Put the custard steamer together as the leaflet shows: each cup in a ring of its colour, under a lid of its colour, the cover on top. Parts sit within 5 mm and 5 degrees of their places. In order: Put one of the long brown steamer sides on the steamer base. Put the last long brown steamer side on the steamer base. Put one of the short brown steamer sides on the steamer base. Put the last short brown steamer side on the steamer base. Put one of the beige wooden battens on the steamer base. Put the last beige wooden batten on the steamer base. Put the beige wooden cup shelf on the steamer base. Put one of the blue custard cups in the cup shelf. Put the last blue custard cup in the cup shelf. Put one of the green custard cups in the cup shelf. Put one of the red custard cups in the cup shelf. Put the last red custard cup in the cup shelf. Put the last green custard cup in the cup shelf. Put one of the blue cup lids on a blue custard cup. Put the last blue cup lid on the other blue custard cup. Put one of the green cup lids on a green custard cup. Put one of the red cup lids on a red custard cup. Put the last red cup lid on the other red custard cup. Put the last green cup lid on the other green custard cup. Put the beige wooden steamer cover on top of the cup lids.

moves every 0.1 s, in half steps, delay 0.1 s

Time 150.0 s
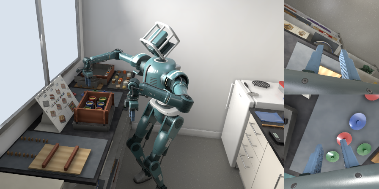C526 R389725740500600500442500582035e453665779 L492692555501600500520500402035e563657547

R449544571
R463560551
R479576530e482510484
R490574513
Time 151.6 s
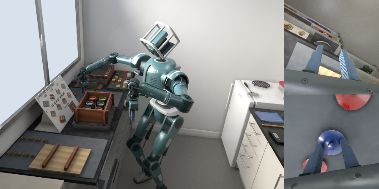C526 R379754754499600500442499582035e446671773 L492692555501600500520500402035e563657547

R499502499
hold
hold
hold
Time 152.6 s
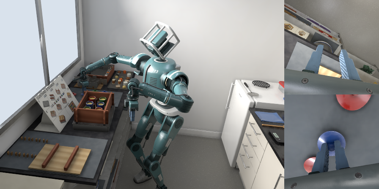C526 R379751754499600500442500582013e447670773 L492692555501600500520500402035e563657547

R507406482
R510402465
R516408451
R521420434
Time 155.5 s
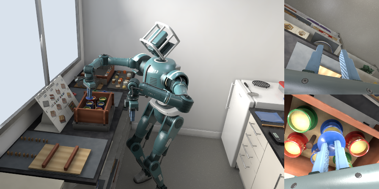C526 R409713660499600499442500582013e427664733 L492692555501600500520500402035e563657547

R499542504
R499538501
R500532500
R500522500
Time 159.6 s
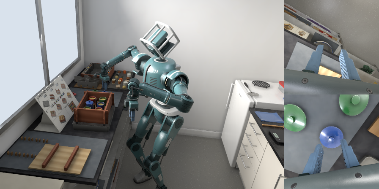C526 R423746773500600500442500581036e486659796 L492692555501600500520500402035e563657547

R500502500
R500516500501500501500
R500532500
R500538500
R499532499e490508499
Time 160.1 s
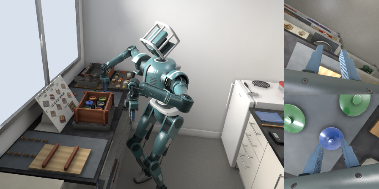C526 R423749773499600501442499581036e485659796 L492692555501600500520500402035e563657547

R499520499
R500508500500498500464
R501504501
hold
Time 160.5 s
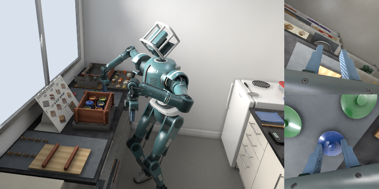C526 R423754773499600501441499581030e483660796 L492692555501600500520500402035e563657547

hold
hold
hold
hold
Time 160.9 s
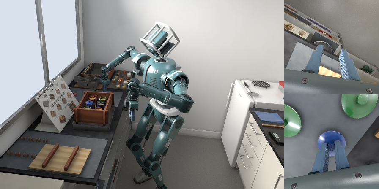C526 R423754773499600501441499581014e483660796 L492692555501600500520500402035e563657547

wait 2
R499476499
R499450496
R497424483
R494414466
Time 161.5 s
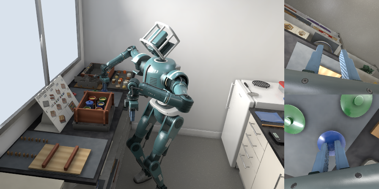C526 R423747772499600501441499581014e485659796 L492692555501600500520500402035e563657547

R490418442e501506501
R488432422
R483442409
R486446407
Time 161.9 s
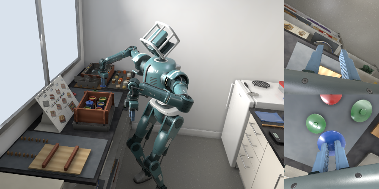C526 R421731759499600501441498581014e485660796 L492692555501600500520499402035e563657547

R489448404
R493450402
R495454401
R496456400
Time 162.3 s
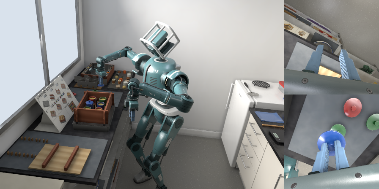C526 R419720739499600501442499581014e474661792 L492692555501600500520499402035e563657547

R499460400
R503462398
R505466397
R506468395
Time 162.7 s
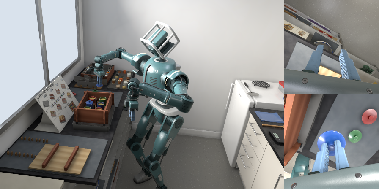C526 R419712718499600501441499581014e458662784 L492692555501600500520499402035e563657547

R510472394
R513476394
R515480395e435492418 Le500502500
R517482395e442488414
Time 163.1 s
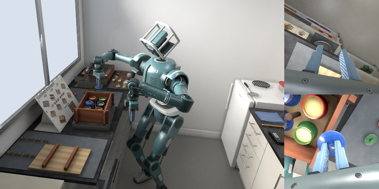C526 R422707696499600501441499581014e443663769 L492692555501600500520499402035e563657547

R522484394
R522488394
R523492398
R524498405499502499500
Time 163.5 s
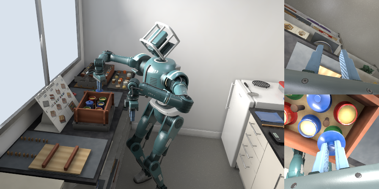C526 R426704673500600501441499581014e431661749 L492692555501600500520499402035e563658547

R520514427
R514530449500500500500
R507542476
R503542492
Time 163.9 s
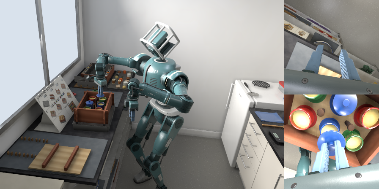C526 R430707659500600501442500581014e427662734 L492692555501600500520499402035e563658547

R500528500
R500510500
hold
hold
R500516503
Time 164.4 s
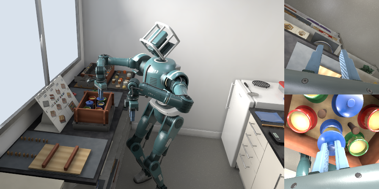C526 R430712659500600500442500581014e427664733 L492692555501600500520500402035e563658547

R500532503499500499500
R501542501
R500540500
R500534500
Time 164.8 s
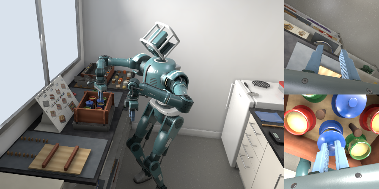C526 R430719659501600500442500581014e427668734 L492692555501600500520500402035e563658547

R500524500
R500512500
R500504500500500500515
hold
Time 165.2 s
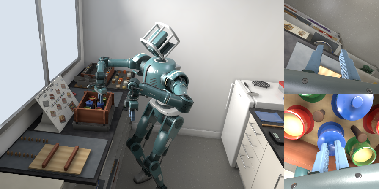C526 R430723659501600500442500581014e427669734 L492692555501600500520500402035e563658547

hold
hold
hold
hold
R500476500e499480501
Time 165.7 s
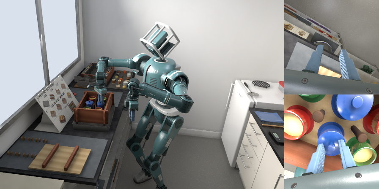C526 R430723659501600500442500581029e427669734 L492692555501600500520500402035e563658547

R500450503500500500507e499470501
R494432514
R489434531
R479456555
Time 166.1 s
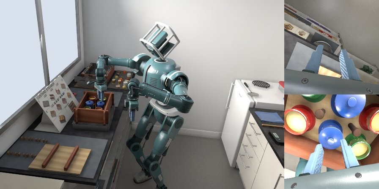C526 R430715660501600500442500581036e427664735 L492692555501600500520500402035e563658547

R471484576
R469502593
R469508602
R471512607
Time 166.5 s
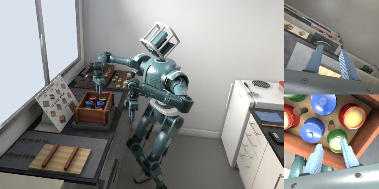C526 R424709675501600500442501581036e431663749 L492692555501600500520500402035e563658547

R476516609
R480520607501500501500
R484522606
R490526606
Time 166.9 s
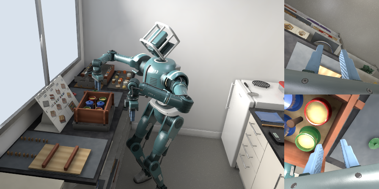C526 R418713700500600500442500581036e446664772 L492692555501600500520500402035e563658547

R493530606500500500500
R498534606
R502536605
R508540602
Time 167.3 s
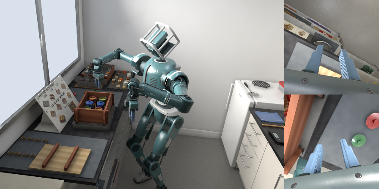C526 R417718720500600500442500581036e457663783 L492692555501600500520500402035e563658547

R511542599
R512546592
R512550581e555492524
R511566557e530500510 Le504494499
